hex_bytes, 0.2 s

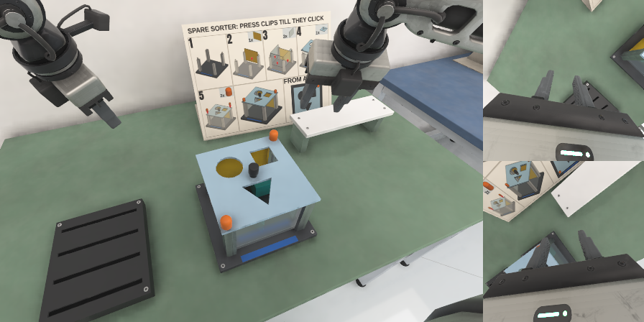R 156 257 384, -5 94 34, 100 7 -6, 56. L -254 259 353, -2 94 34, 73 25 -64, 38. Base. Head -14 48. Camera 465, 0 74 67, 100 0 0

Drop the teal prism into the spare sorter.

done
